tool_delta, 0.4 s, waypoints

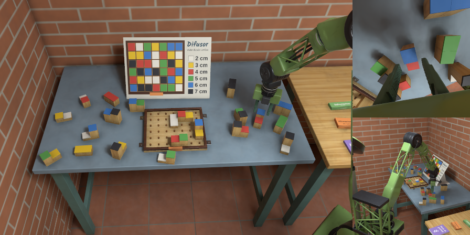R 394 999 919, 0 100 0, 94 0 -34, 49. Base. Camera 1074, 0 75 66, 100 -1 0

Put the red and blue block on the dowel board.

R499499556500501501500 B500500500
